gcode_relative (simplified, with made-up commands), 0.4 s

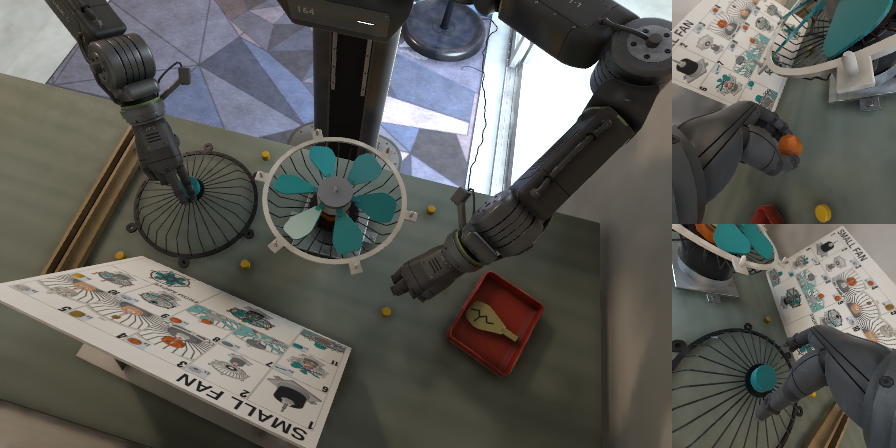R 480 -192 101, 0 0 -100, 81 58 0, 81, tips 13 -11 103, 20 88 105, 6 90 105, -8 34 55, -18 33 50. L 556 242 67, 0 0 -100, -62 78 0, 23, tips 13 -21 104, 20 -56 105, 6 -56 105, -8 -34 48, -18 -34 44. Base. Camera 793 144 732, -42 -7 -90, -25 97 4

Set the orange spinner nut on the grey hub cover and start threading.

T2 G91 G1 X-10.2 Y-17.2 Z80.8 A0.0 B-0.2 C10.4 S7.7
T2 M100 (ring) 0.0 -0.9 -0.9
T2 M100 (little) -0.2 -0.9 -0.9
